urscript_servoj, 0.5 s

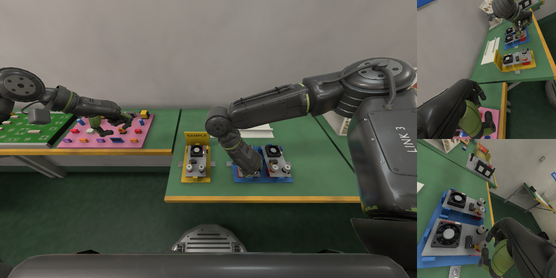R joints 103 18 -112 111 111 -102 -155, 333 -125 52, 1 0 -100, -44 -90 -1, 6, tips 18 31 107, 18 60 109, 7 45 63, -10 43 56, -22 42 51. L joints 81 79 -69 111 108 -68 -25, 421 304 148, 0 0 -100, -57 82 0, 15, tips 17 -26 106, 17 -68 108, 6 -44 74, -10 -40 66, -21 -39 60. Torso joints 335. Base. Head 0 50. Camera 99 2 495, 64 0 -77, 0 -100 0
servoj([1.8027, 0.3177, -1.9592, 1.9414, 1.9336, -1.7825, -2.7113]) # right
rq_move(238) # right
set_thumb([0.018, 0.031, 0.107]) # right
set_index([0.018, 0.060, 0.109]) # right
set_middle([0.007, 0.045, 0.063]) # right
set_ring([-0.010, 0.043, 0.056]) # right
set_little([-0.022, 0.042, 0.051]) # right
servoj([1.4169, 1.3848, -1.2096, 1.9288, 1.8867, -1.1884, -0.4436]) # left
rq_move(216) # left
set_thumb([0.017, -0.026, 0.106]) # left
set_index([0.017, -0.068, 0.108]) # left
set_middle([0.006, -0.044, 0.074]) # left
set_ring([-0.010, -0.040, 0.066]) # left
set_little([-0.021, -0.039, 0.060]) # left
set_torso([0.335])
set_base([0.000, 0.000, 0.0000])
set_head([-0.0016, 0.8724])

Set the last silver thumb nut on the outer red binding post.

servoj([1.6392, 0.3610, -1.7813, 1.9392, 1.8451, -1.9463, -2.6526]) # right
rq_move(255) # right
set_thumb([0.017, 0.037, 0.103]) # right
set_index([0.019, 0.052, 0.104]) # right
set_middle([0.007, 0.044, 0.063]) # right
set_little([-0.021, 0.041, 0.051]) # right
servoj([1.4171, 1.3857, -1.2093, 1.9285, 1.8878, -1.1890, -0.4447]) # left
rq_move(215) # left
set_little([-0.021, -0.039, 0.059]) # left
set_base([0.000, 0.000, 0.0003])
